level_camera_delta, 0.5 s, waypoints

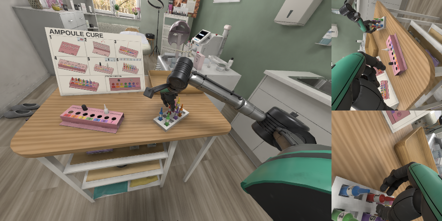R 60 317 408, 32 94 8, -46 9 88, 24, tips 15 27 124, 24 66 125, 6 66 126, -10 40 66, -22 39 60. L -485 191 133, -11 78 62, -98 1 -18, 61, tips 15 5 124, 15 -99 126, 6 -44 74, -10 -40 66, -21 -39 60. Base. Head -30 28. Camera 1199, 8 65 76, 99 -12 0

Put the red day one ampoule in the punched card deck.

R500508500500500500496t500503500i500498500m500497500r500500500l500500500 L500500500500500500501t500501500i500500500m500500499r500500500l500500500 B500500500
